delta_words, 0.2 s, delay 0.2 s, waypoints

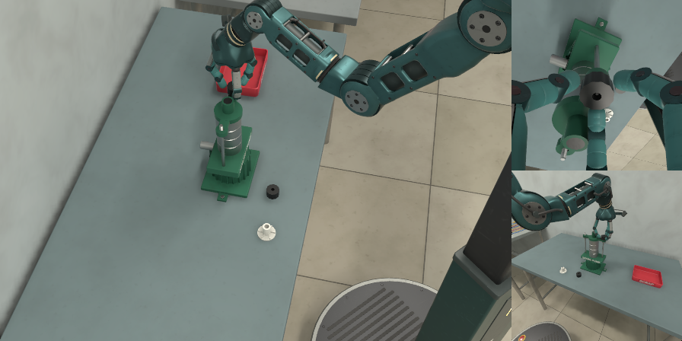R -52 1109 1102, 0 100 0, 94 0 -34, 37, tips 0 -27 153, 23 13 153, -23 13 153. Base. Camera 1363, 0 79 61, 100 0 0

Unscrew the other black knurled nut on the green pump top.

R up 1 ccw 1 close 24t500519494i480489492m519489491 B500500500
